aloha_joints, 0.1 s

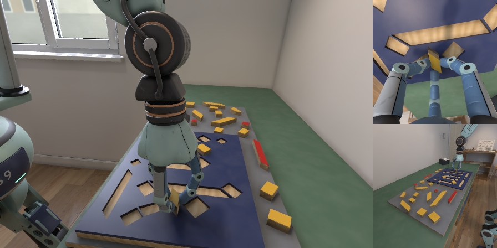R joints 2 32 105 -6 32 38, 490 -32 56, 7 -6 -100, 82 -56 9, 17, tips 0 -16 147, 16 9 147, -12 7 146. Torso joints 277. Base. Camera 559 -284 324, -16 89 -43, 98 19 2
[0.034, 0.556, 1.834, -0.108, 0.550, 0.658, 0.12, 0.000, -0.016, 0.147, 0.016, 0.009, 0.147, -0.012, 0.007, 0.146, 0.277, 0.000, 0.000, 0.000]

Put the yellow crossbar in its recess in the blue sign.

[0.033, 0.554, 1.843, -0.107, 0.532, 0.665, 0.01, 0.000, -0.013, 0.145, 0.009, 0.004, 0.143, -0.010, 0.008, 0.146, 0.277, 0.000, 0.000, 0.000]
